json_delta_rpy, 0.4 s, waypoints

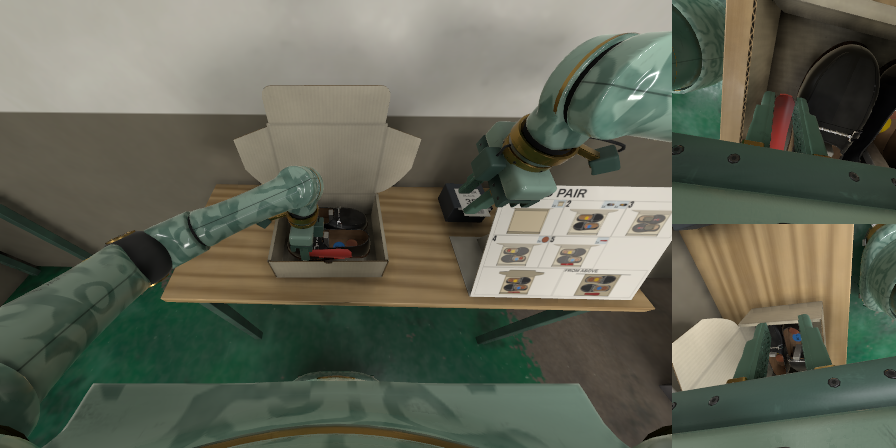R 410 -238 1085, 25 5 -97, -97 -1 -25, 30. L 425 78 868, -12 4 -99, 99 0 -12, 20. Base. Head 0 53. Camera 136 0 1377, 60 0 -80, 0 -100 0

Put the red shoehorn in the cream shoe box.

{"right": {"position": {"x": -0.6, "y": 0.0, "z": 0.1}}, "left": {"position": {"x": -4.9, "y": -0.6, "z": -48.4}, "rotation": {"roll": 0.0, "pitch": -0.5, "yaw": -0.5}, "grip": 0.00}, "base": {"forward": 0.0, "left": 0.1, "turn_left": 0.1}}
